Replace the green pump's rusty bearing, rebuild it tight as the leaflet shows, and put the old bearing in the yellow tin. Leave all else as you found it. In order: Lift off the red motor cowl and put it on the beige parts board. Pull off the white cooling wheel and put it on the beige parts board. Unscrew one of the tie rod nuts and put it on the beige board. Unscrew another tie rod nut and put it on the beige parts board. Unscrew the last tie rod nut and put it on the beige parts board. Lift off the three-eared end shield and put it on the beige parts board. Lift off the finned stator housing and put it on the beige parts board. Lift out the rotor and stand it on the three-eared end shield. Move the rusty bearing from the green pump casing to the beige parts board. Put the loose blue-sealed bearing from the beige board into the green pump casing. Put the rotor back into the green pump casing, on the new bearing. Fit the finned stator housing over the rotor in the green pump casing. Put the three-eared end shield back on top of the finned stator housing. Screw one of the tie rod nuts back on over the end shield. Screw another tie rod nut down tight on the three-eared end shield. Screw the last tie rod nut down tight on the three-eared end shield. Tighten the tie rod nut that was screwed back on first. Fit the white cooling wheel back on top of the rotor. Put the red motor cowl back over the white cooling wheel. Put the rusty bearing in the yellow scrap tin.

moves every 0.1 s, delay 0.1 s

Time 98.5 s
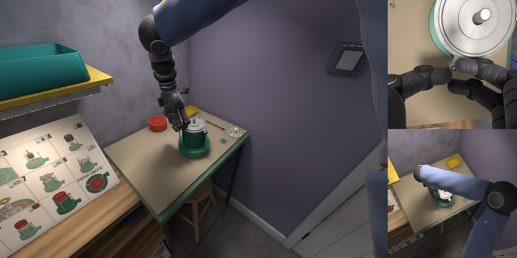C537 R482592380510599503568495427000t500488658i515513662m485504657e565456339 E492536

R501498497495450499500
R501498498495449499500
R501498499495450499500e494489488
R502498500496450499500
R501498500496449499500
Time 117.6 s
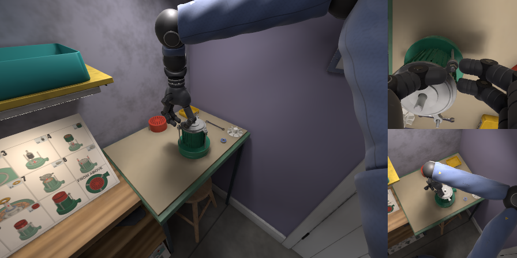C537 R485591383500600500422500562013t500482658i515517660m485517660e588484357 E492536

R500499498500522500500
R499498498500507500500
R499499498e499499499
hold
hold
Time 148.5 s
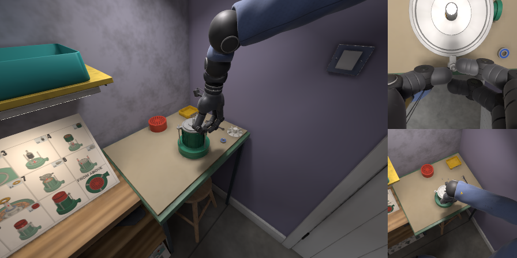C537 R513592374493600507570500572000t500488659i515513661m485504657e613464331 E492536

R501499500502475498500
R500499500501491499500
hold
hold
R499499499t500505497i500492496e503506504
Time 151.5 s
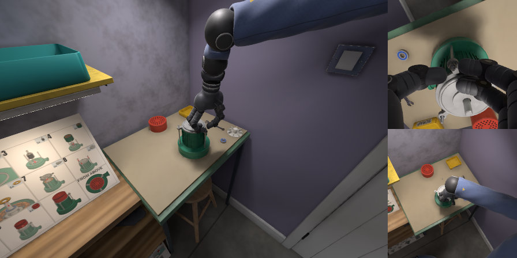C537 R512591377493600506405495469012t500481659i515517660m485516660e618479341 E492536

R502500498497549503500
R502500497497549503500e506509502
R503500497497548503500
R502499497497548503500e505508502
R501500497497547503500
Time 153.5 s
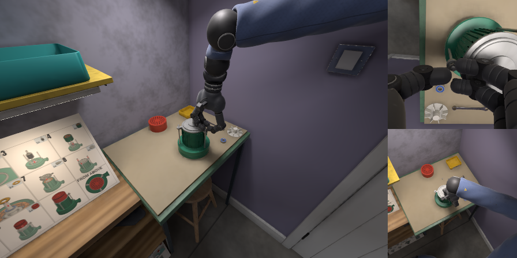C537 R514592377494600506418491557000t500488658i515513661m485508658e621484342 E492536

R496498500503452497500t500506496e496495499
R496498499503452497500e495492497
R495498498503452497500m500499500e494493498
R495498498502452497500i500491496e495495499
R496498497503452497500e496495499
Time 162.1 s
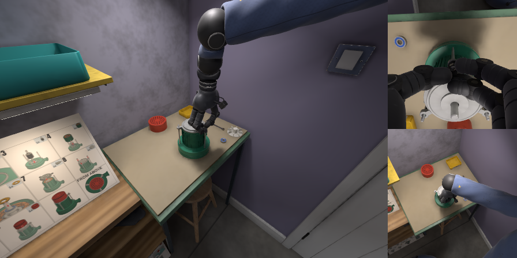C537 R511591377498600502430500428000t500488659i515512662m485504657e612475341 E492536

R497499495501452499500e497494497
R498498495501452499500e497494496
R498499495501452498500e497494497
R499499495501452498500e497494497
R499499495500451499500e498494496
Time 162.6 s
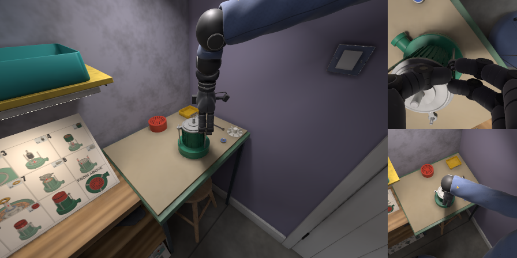C537 R510591375498600502513502401000t500488659i515512662m485504657e610471339 E492536

R500499495500451499500e499494495
R501499495501452499500e499494495
R501499496501452499500e499494495
R501499496500452499500e499495495
R502498497500452499500e499495495
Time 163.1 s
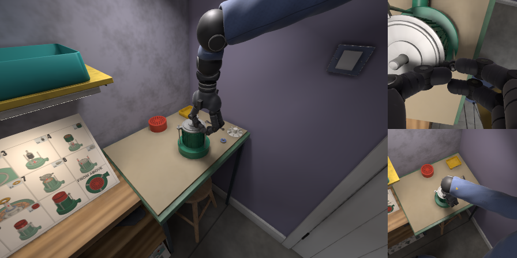C537 R511591373499600501586502449000t500488659i515512662m485504657e608466336 E492536

R502499498500452499500
R502499498501452499500e499494495
R502498499501452499500
R502498499500452499500e498494495
R502499500500452499500
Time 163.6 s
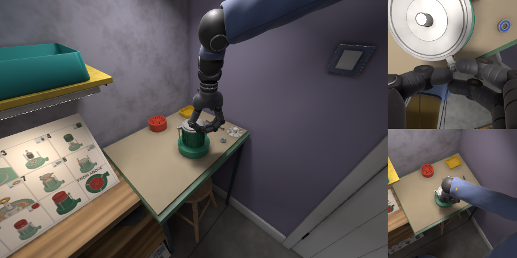C537 R513591373500600501593500536000t500488659i515513662m485504657e606462333 E492536

R502498501500451500500e498493495
R502498501500453500500
R501499501500468499500t500508496i500489495m500499500
R500499500500487499500
R499499499500498500500
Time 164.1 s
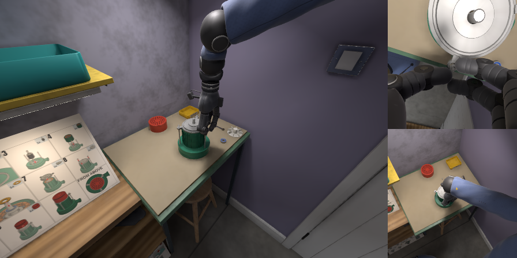C537 R514592374500600501544499590000t500488659i515513662m485504657e605459330 E492536

R499499499
Rt500506496i500491495
Rt500503498i500496498
R499498499500501500500t500499500i500501500m500501500e506509505
R498498498500516500500t500498500i500502500m500502500e512518512
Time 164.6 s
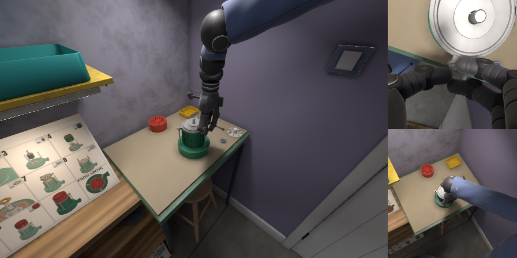C537 R514591374500600501544500590000t500488659i515513662m485504657e605459330 E492536

R498499497500534500500t500496500i500504500m500504500
R497499497500544500500t500493500i500506499m500510501
R496499497500547500500t500495500i500504499m500510502e503510507
R495499497500548500500t500497499i500501498m500508502e502508506
R496499498500549500500e502509507
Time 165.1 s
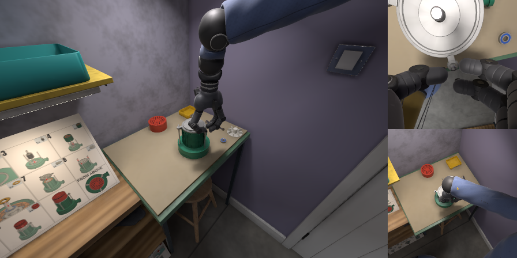C537 R513591373500600501591500541011t500482659i515518661m485513659e608465335 E492536

R496499499500549500500i500499499m500502501e503509507
R496499499500549500500e503509507
R496499500500549500500e502509507
R496499500500548500500m500501500e502509507
R497499501500548500500e503510507
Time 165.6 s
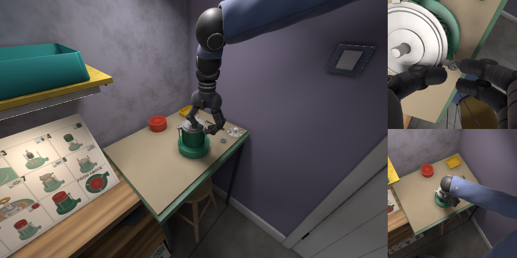C537 R511591374500600501588501453012t500482658i515517660m485516660e609469338 E492536

R497499501500548500500
R497498501500548500500e503509507
R498499502500549500500
R498499502500548500500e503508506
R499499502500547500500e502506504
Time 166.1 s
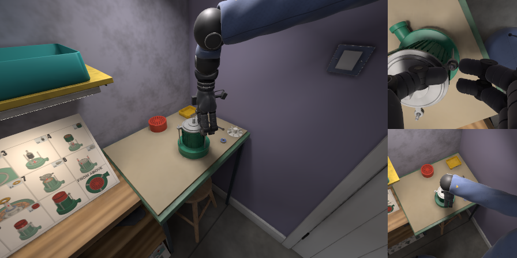C537 R510591375500600501517501402013t500482658i515517660m485517660e610473341 E492536

R500499502500545500500e500501500
R500499502500545500500
R501499502500547500500e504506503
R502499502500549500500
R502499501500549500500e506509504
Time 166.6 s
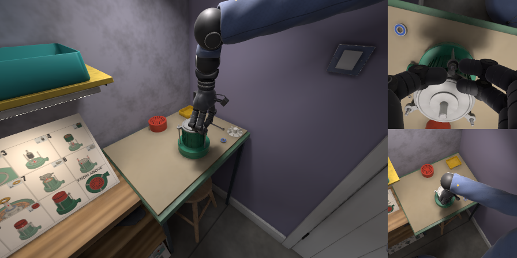C537 R511591377500600500436500423013t500482658i515517660m485517660e610475342 E492536

R502499500500548500500
R502498500500548500500e507509503
R502499499500548500500
R502499498500548500500e507509503
R503500498500549500500
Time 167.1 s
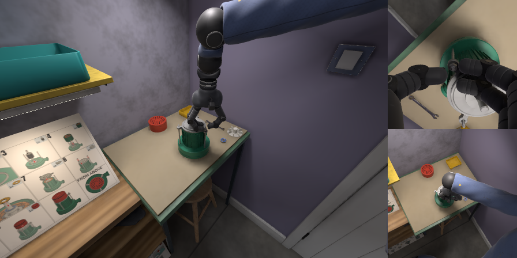C537 R512591377500600500400500503013t500482658i515517660m485517660e613479344 E492536

R503499498500549500500e507509503
R502500498500548500500
R501500497500548500500e505507502
R500499497500534500500
R500498497500514500500
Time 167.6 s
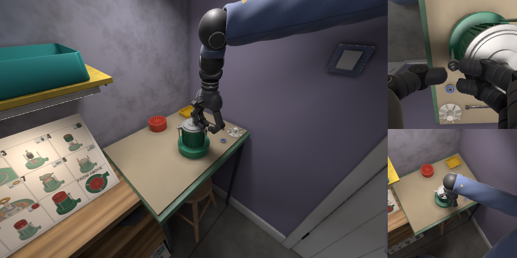C537 R514591376500600501439499580012t500482658i515517660m485516660e615483345 E492536

R499499498500503500500
hold
Rt500502500i500498500m500499500
R499498499500499500500t500505500i500495500m500496500e501498499
R499498499500498500500e499494496
Rt500504500i500495500m500496500e498491495
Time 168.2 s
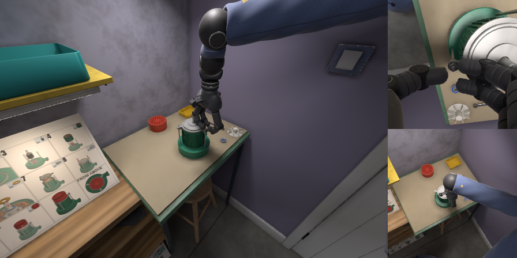C537 R514591376499600500444499583009t500484658i515515660m485515660e616483345 E492536

R500499499500501500500t500503500i500495500m500496500e499492495
R500499499500501500500t500503500i500500499m500496500e500495496
R500499499500498500500t500499500i500500499m500496500
R499499499500484500500t500500499i500497498m500501500
R497499501500466500500t500502498i500495498m500500499e497496500
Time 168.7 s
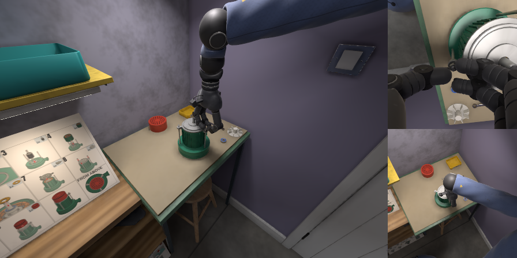C537 R514591376499600500443500582001t500488659i515513661m485509660e614479343 E492536

R496499501500455499500t500504498i500493498m500499499
R496498500501452499500t500505497i500493497m500497498
R496498499500452500500e495494497
R497498499500453500500m500498499e495492496
R496498499500454500500t500505497e497499501
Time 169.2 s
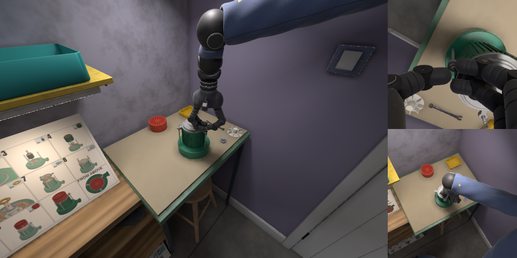C537 R513591377500600500402500518000t500487658i515512661m485508658e611475342 E492536

R496498498500453500500e498503503
R496499498500452500500e497500501
R496499497500452500500e496495498
R496498496500451500500e495494497
R497498496500451500500e496494497
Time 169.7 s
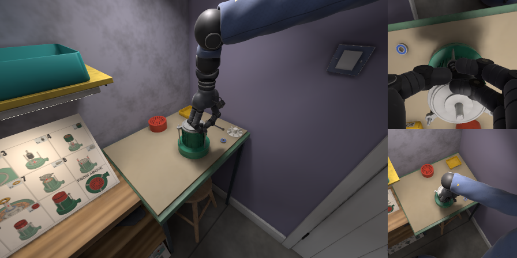C537 R511591377500600500423500436000t500488658i515513661m485507658e609473341 E492536

R497499495500451500500e497494496
R498499495500451500500e497494496
R498498495500451500500e498494496
R499498495500451500500e498493495
R500499495500451500500e498493495
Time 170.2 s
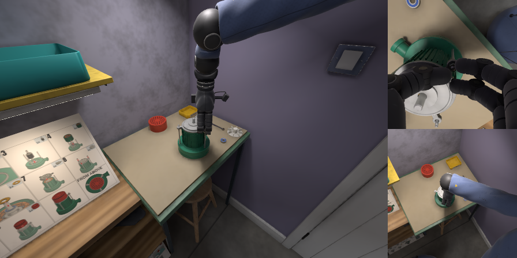C537 R510591375500600500505500400000t500487658i515512661m485507658e607469339 E492536

R500499495500451500500e499494495
R501499495500451500500e500494494
R501498496500451500500e500494494
R502499496500452500500e500494494
R502499497500451500500e500494494
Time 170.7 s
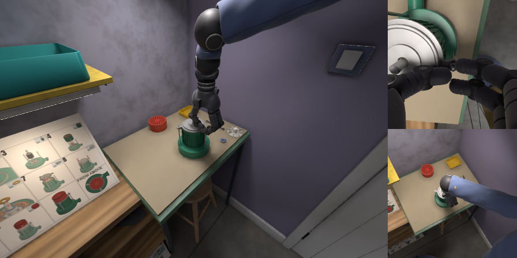C537 R511591374500600500582500443000t500488658i515513661m485507658e605464335 E492536

R502499497500451500500
R503499498500452500500e500494495
R503499499500453500500
R502499499500453500500e498494495
R502498500500453500500
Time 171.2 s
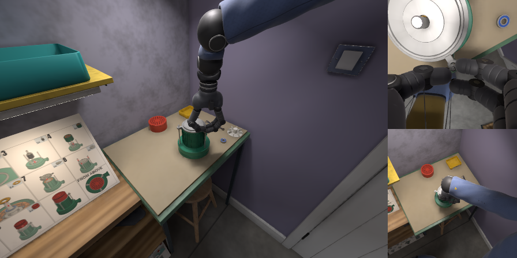C537 R513591373500600500596500529000t500488658i515513661m485507658e604460332 E492536

R502499501500453500500e496494495
R502499501500453500500
R501498502500453500500
R500498502500459500500t500504498i500492496
R500497501500476500500
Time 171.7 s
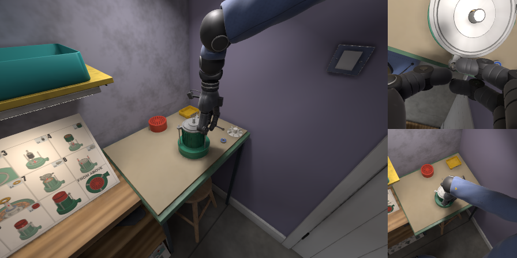C537 R514591374500600500538500593000t500488658i515513661m485507658e602456329 E492536

R500496499e503504502
Re504505503
R499498499
hold
hold
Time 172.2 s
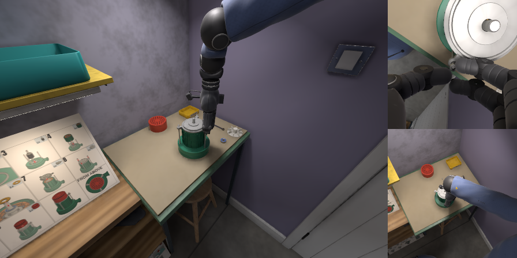C537 R514590375500600500518500598000t500488658i515513661m485507658e603456328 E492536

Re504506505
R499497499e507509507
R500496499e508510507
R499494499e507509505
R499492498e504505502
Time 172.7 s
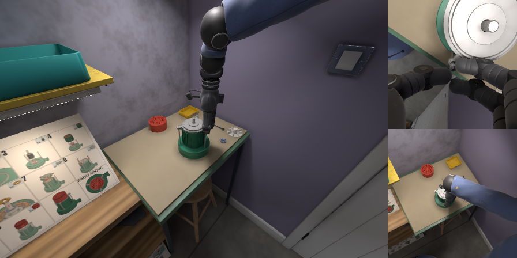C537 R514590375500600500518500598000t500488658i515513661m485507658e605459330 E492536

R499491498
R499489499
R499487501500502499500
R497481508500512499500
R495478518500523500500
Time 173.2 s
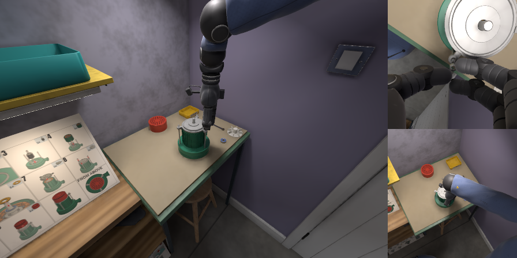C537 R514585375500600500519500598000t500488658i515513661m485507658e606458329 E492536

R492488535500530500500
R490501550500534500500e478512524
R487510557501535499500
R488511557501534499500
R488512556501533500500
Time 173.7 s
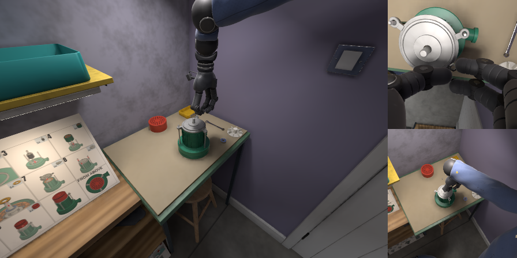C537 R510582396500600499567501574000t500488658i515513661m485507658e597462337 E492536

R489513555502534500500
R490519554502536499500
R489527549502538499500e474533531
R491539539502539499500e482539531
R494549526502539500500e492544530
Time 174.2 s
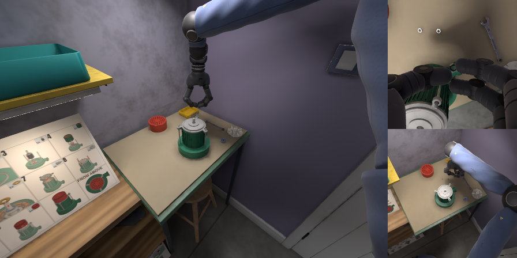C537 R505591425500600498599500517000t500488658i515513661m485507658e583476353 E492536

R497556513502537500500
R499557503502534500500
R500548499502528500500
R499536498502520500500
R499523498501511500500
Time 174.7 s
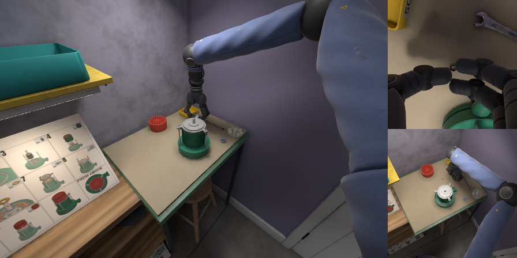C537 R503619432500600499589499454000t500488658i515513661m485507658e582498365 E492536

R499514498
R499507499
R499505499
R499504499
R499504498t500504498i500491495
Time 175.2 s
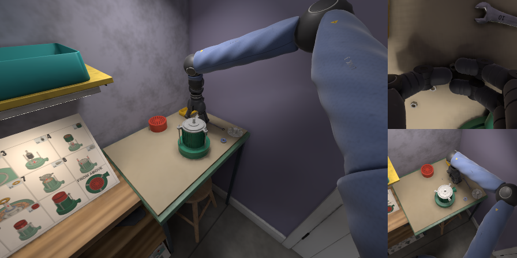C537 R503627432500600500584500446000t500488658i515513661m485507658e583503368 E492536

hold
R499502499
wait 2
R499500499t500502499i500496498
R499499499t500500501i500499500
R499498499500498500500t500498500i500501500m500502500
R500497498t500497500i500503500m500503500
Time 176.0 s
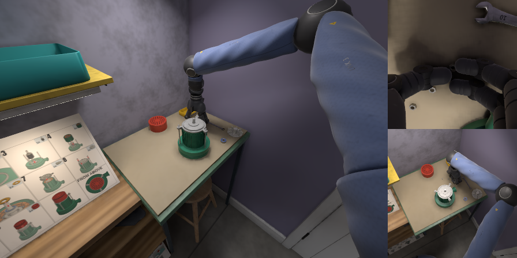C537 R503628433500600500584500446000t500487659i515513660m485507658e583504368 E492536

R500493498t500495500i500505500m500505500
R499486499500503500500t500490500i500510500m500512501e498494498
R499473499500512500500t500483500i500517500m500520502
R499459499500520500500t500482500i500517500m500522502
R499449499500526500500
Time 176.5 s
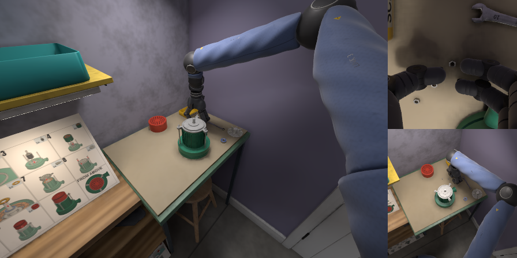C537 R503622432500600500581500441021t500476659i515522660m485518659e584501367 E492536

R499446498500530500500
R498445493500533499500e497473487
R498447485500534499500e496467483
R497453473500535499500e505475484
R497462463500536500500e512480484
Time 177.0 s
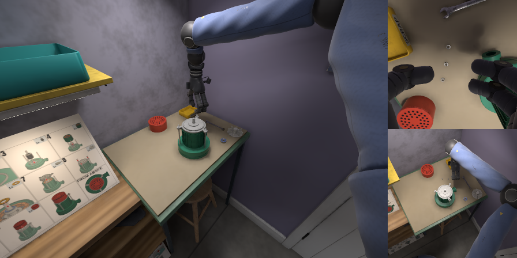C537 R503595429500600501536501407048t500464659i515534661m485534660e585487359 E492536

R497473455499534500500e510472479
R495481449499532500500e510471478
R495486445499531500500e515482483
R496490444499531500500e515484483
R496496448499532500500e513489487
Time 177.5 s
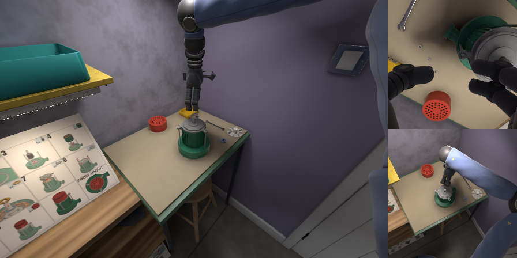C537 R501581405500600501474501403048t500464659i515534661m485534660e593474349 E492536

R495502453499531500500e513500495
R497511470498524501500e510510503
R499516488498515501500
R499512497499507500500
R498504499
